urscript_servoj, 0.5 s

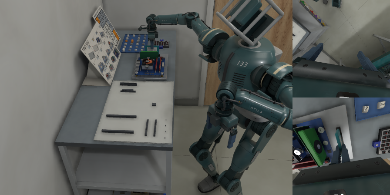R joints 84 112 -97 57 -81 80 -21, 102 -781 942, 1 0 -100, -57 -82 0, 6. L joints 106 58 -84 108 105 -105 53, 413 262 1115, 0 0 -100, 0 100 0, 110. Torso joints 412. Base. Camera 1015 811 1916, -37 -70 -62, -87 50 -4
servoj([1.4590, 1.9587, -1.6894, 0.9957, -1.4084, 1.4031, -0.3708]) # right
rq_move(242) # right
servoj([1.8487, 1.0096, -1.4710, 1.8932, 1.8245, -1.8377, 0.9254]) # left
rq_move(0) # left
set_torso([0.412])
set_base([0.000, 0.000, 0.0000])

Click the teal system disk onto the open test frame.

servoj([1.4646, 1.9549, -1.7168, 0.9927, -1.3968, 1.3832, -0.3732]) # right
rq_move(255) # right
